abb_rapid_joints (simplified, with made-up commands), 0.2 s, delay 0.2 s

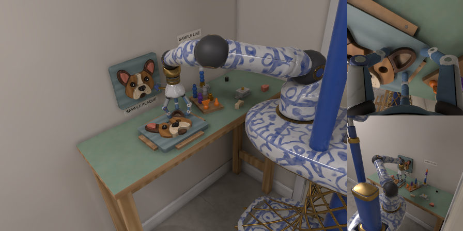R joints -64 69 -70 96 69 70 76, 522 176 38, 0 0 -100, -17 -99 0, 75, tips 0 -46 147, 39 22 146, -39 23 146. Torso joints 580. Base. Camera -218 816 622, 66 -54 -52, -69 -72 -12
MoveAbsJ [-64.3,68.7,-70.3,96.0,69.2,69.6,75.8], v10, fine, tool0;
g_MoveTo 75.2;
Set_thumb [0.0,-46.2,146.7];
Set_index [39.2,22.3,146.2];
Set_middle [-39.5,22.8,146.5];
Set_torso [580.0];
Set_base [0.0,0.0,0.0];

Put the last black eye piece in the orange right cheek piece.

MoveAbsJ [-66.6,62.6,-75.6,104.7,65.3,70.7,67.3], v300, fine, tool0;
g_MoveTo 76.0;
Set_thumb [0.0,-46.5,146.7];
Set_index [39.5,22.2,146.2];
Set_middle [-39.8,23.2,146.5];
Set_base [0.0,0.1,0.0];
